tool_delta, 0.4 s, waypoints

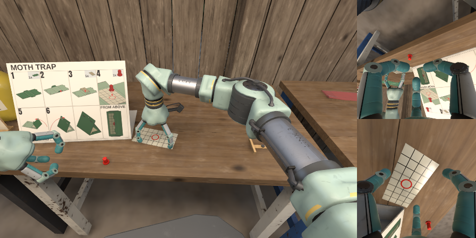R -78 479 468, 0 100 0, -25 0 -97, 119, tips 0 -68 147, 59 34 146, -59 34 147. L -339 393 294, 27 86 42, -96 25 9, 32, tips 0 24 132, 21 -12 132, -20 -12 132. Base. Camera 513, 0 64 77, 100 0 0

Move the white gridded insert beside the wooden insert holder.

R500499522500500500501t500500500i501500501m500500500 L500500500500500500499t500500500i500500500m500500500 B500500500
